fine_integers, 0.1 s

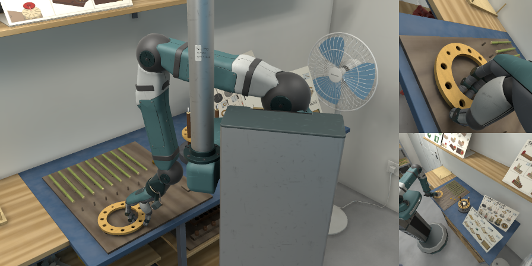R 106 424 877, 0 0 -100, 15 99 0, 23, tips 15 28 124, 24 66 126, 7 66 125. Base. Camera -846 -12 1764, 85 21 -48, 23 -97 -2
10648,42432,87680,-2312,-31309,47,2324,1511,2758,12398,2392,6561,12558,677,6602,12521,0,0,0

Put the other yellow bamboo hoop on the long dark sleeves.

10647,42455,88463,-2303,-31308,56,826,1681,4552,11890,2244,5625,12325,622,5666,12196,0,1,0
